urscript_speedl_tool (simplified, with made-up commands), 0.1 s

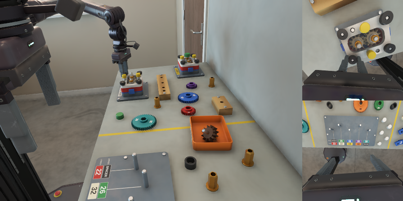R -180 156 254, 0 100 0, 14 0 -99, 110. L -175 386 997, 0 100 0, -38 0 -92, 25. Base. Camera 470, -4 49 87, 100 9 0

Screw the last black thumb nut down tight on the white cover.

right: speedl(in_tool([0.000, 0.000, 0.000, 0.00, 0.00, 0.00]), a=5)
right: rq_move(0)
left: speedl(in_tool([-0.003, -0.009, 0.002, 0.00, 0.01, 2.20]), a=5)
left: rq_move(233)
set_base([0.000, 0.000, 0.00])
